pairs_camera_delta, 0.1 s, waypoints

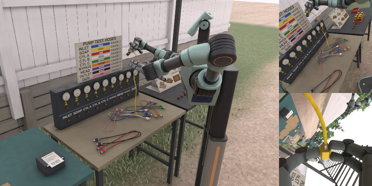R -66 -314 1782, -20 48 -85, 64 -60 -49, 13, tips 0 -17 129, 12 14 131, -12 14 131. L 46 -115 1287, -3 -8 100, 90 44 6, 126, tips 0 102 126, 12 -103 129, -12 -103 129. Base. Camera 981, 3 -91 -42

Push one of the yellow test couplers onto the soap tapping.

R: position x=+10 y=-28 z=-51 rotation rx=+1.0 ry=-7.3 rz=+6.1 grip=-13 thumb thumb_x=+0 thumb_y=+10 thumb_z=-6 index index_x=+0 index_y=-8 index_z=-4 middle middle_x=+0 middle_y=-8 middle_z=-4 | L: position x=+0 y=+0 z=+1 rotation rx=+0.0 ry=-0.1 rz=+0.6 thumb thumb_x=+0 thumb_y=+0 thumb_z=+0 index index_x=+0 index_y=+1 index_z=+0 middle middle_x=+0 middle_y=+1 middle_z=+0 | base forward=+0 left=+0 turn_left=+0.0
